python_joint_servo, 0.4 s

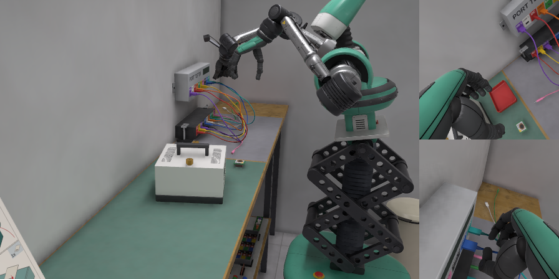R joints 134 10 -122 78 -88 98 -24, 611 -105 208, 38 -1 -93, -4 -100 0, 5, tips 18 32 107, 18 62 108, 6 43 74, -10 41 65, -22 39 60. L joints -29 85 85 131 94 -97 36, 373 332 308, 0 0 -100, -100 0 0, 61, tips 15 -9 125, 21 -85 126, 4 -85 125, -12 -86 122, -27 -87 110. Torso joints 188. Base. Camera 54 1741 538, 29 -91 -30, -95 -31 1
right.servo_j([2.337, 0.166, -2.123, 1.355, -1.534, 1.716, -0.421])
right.gripper.move(0.005)
right.move_thumb(0.018, 0.032, 0.107)
right.move_index(0.018, 0.062, 0.108)
right.move_middle(0.006, 0.043, 0.074)
right.move_ring(-0.010, 0.041, 0.065)
right.move_little(-0.022, 0.039, 0.060)
left.servo_j([-0.498, 1.480, 1.480, 2.286, 1.648, -1.690, 0.629])
left.gripper.move(0.061)
left.move_thumb(0.015, -0.009, 0.125)
left.move_index(0.021, -0.085, 0.126)
left.move_middle(0.004, -0.085, 0.125)
left.move_ring(-0.012, -0.086, 0.122)
left.move_little(-0.027, -0.087, 0.110)
torso.move(0.188)
base.move(0.000, 0.000, 0.000)

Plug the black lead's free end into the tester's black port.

right.servo_j([2.349, 0.178, -2.121, 1.385, -1.540, 1.712, -0.395])
right.move_thumb(0.017, 0.033, 0.107)
right.move_index(0.018, 0.061, 0.108)
right.move_middle(0.006, 0.044, 0.074)
right.move_ring(-0.010, 0.041, 0.066)
right.move_little(-0.021, 0.039, 0.059)
left.servo_j([-0.498, 1.480, 1.481, 2.287, 1.648, -1.690, 0.630])
left.move_index(0.021, -0.084, 0.126)
left.move_middle(0.004, -0.084, 0.125)
left.move_little(-0.027, -0.087, 0.109)
